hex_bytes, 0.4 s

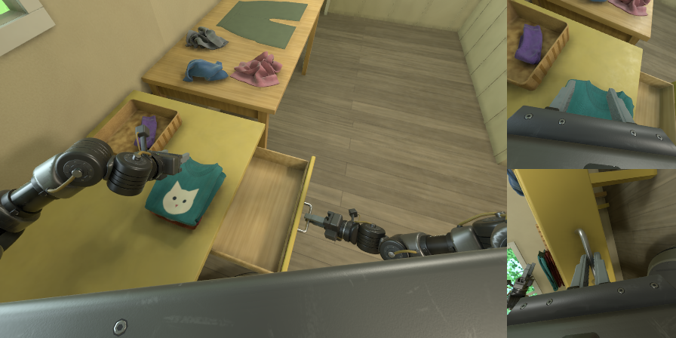R 205 773 280, -78 42 47, 36 91 -20, 11. L -239 536 394, 12 67 73, 99 0 -17, 59. Base. Head -6 57. Camera 1484, 0 84 54, 100 0 0

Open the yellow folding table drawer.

83887E6F2800800800F2E800800800800800800770800800800800800
